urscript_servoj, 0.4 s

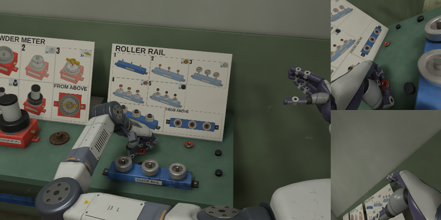R joints 31 19 -22 138 15 -54 99, 498 -33 1180, 38 92 4, 87 -38 31, 96, tips 15 -12 123, 21 106 124, 4 106 125, -13 107 122, -28 104 102. L joints 59 66 -56 84 103 -66 -45, 570 375 876, 0 0 -100, -58 82 0, 14, tips 18 -26 106, 18 -66 108, 6 -44 67, -9 -40 60, -21 -40 54. Torso joints 623. Base. Camera -279 346 1640, 82 -4 -57, -4 -100 2
servoj([0.5491, 0.3302, -0.3843, 2.4163, 0.2705, -0.9352, 1.7294]) # right
rq_move(0) # right
set_thumb([0.015, -0.012, 0.123]) # right
set_index([0.021, 0.106, 0.124]) # right
set_middle([0.004, 0.106, 0.125]) # right
set_ring([-0.013, 0.107, 0.122]) # right
set_little([-0.028, 0.104, 0.102]) # right
servoj([1.0303, 1.1530, -0.9817, 1.4745, 1.7903, -1.1497, -0.7854]) # left
rq_move(219) # left
set_thumb([0.018, -0.026, 0.106]) # left
set_index([0.018, -0.066, 0.108]) # left
set_middle([0.006, -0.044, 0.067]) # left
set_ring([-0.009, -0.040, 0.060]) # left
set_little([-0.021, -0.040, 0.054]) # left
set_torso([0.623])
set_base([0.000, 0.000, 0.0000])

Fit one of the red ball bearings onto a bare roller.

servoj([0.5492, 0.3306, -0.3838, 2.4172, 0.2709, -0.9358, 1.7297]) # right
servoj([1.0427, 1.1552, -0.9772, 1.4805, 1.7877, -1.1656, -0.7734]) # left
rq_move(255) # left
set_thumb([0.017, -0.030, 0.105]) # left
set_index([0.019, -0.059, 0.106]) # left
set_middle([0.006, -0.044, 0.064]) # left
set_ring([-0.010, -0.041, 0.057]) # left
set_little([-0.021, -0.041, 0.051]) # left
set_base([0.000, 0.000, -0.0001])
